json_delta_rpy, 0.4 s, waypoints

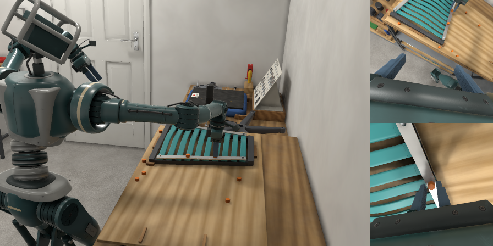R 456 -542 869, -1 0 -100, -97 -25 1, 23. L 323 -37 1160, 26 -54 -80, -86 -51 7, 110. Base. Camera -1011 -1003 1641, 85 36 -38, 40 -92 3

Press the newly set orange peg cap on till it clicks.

{"right": {"position": {"x": 0.0, "y": 0.0, "z": 5.0}, "rotation": {"roll": -0.1, "pitch": 0.0, "yaw": 0.0}}, "left": {"position": {"x": 0.0, "y": 0.1, "z": -0.3}}, "base": {"forward": 0.1, "left": 0.0, "turn_left": 0.0}}
